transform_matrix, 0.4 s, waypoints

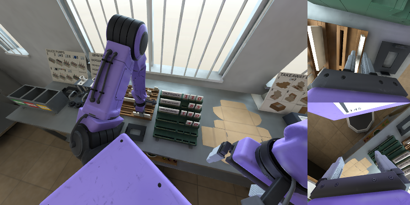R 258 -75 381, 0 0 -100, 0 100 0, 94. L 348 393 57, 0 0 -100, -86 -51 0, 22. Base. Head 43 51. Camera 106 52 694, 46 43 -78, 68 -73 0
right matrix: -1.000 0.000 -0.001 0.258 0.000 1.000 0.001 -0.075 0.001 0.001 -1.000 0.381; gripper: 0.094
left matrix: 0.514 -0.858 -0.002 0.348 -0.858 -0.514 -0.002 0.393 0.000 0.002 -1.000 0.057; gripper: 0.022
base: 0.000 0.000 0.000
head: 0.753 0.892

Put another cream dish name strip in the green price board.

left matrix: 0.514 -0.858 0.001 0.348 -0.858 -0.514 0.000 0.392 0.001 -0.001 -1.000 0.050
